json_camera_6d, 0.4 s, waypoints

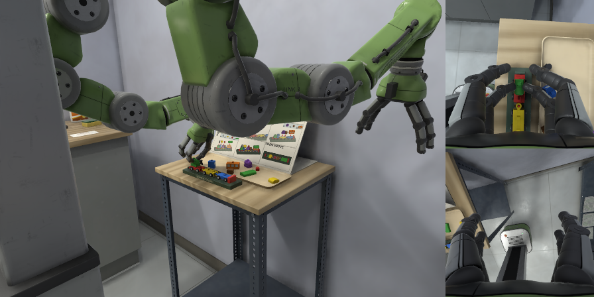R 405 -31 711, 7 90 43, 56 32 -76, 126, tips 18 -74 147, 18 74 147, -18 74 147, -18 -74 147. L -111 27 1080, -34 74 58, 69 -22 69, 30, tips 18 23 147, 18 -23 147, -18 -13 144, -18 13 143. Base. Camera 389, -4 -96 -28
{"right": {"position": [0.405, -0.031, 0.711], "rotation": [0.825, -0.292, 0.483, 0.561, 0.323, -0.762], "gripper": 0.126, "thumb": [0.018, -0.074, 0.147], "index": [0.018, 0.074, 0.147], "middle": [-0.018, 0.074, 0.147], "ring": [-0.018, -0.074, 0.147]}, "left": {"position": [-0.111, 0.027, 1.080], "rotation": [-0.639, -0.639, 0.429, 0.688, -0.225, 0.690], "gripper": 0.030, "thumb": [0.018, 0.023, 0.147], "index": [0.018, -0.023, 0.147], "middle": [-0.018, -0.013, 0.144], "ring": [-0.018, 0.013, 0.143]}, "base": [0.000, 0.000, 0.000]}

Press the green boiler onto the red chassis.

{"right": {"position": [0.404, -0.031, 0.710], "rotation": [0.825, -0.292, 0.483, 0.561, 0.324, -0.762], "gripper": 0.126, "thumb": [0.018, -0.074, 0.147], "index": [0.018, 0.074, 0.147], "middle": [-0.018, 0.074, 0.147], "ring": [-0.018, -0.074, 0.147]}, "left": {"position": [-0.110, 0.034, 1.081], "rotation": [-0.639, -0.638, 0.430, 0.689, -0.225, 0.689], "gripper": 0.030, "thumb": [0.018, 0.023, 0.146], "index": [0.018, -0.023, 0.147], "middle": [-0.018, 0.002, 0.137], "ring": [-0.018, -0.001, 0.137]}, "base": [0.000, 0.000, 0.000]}
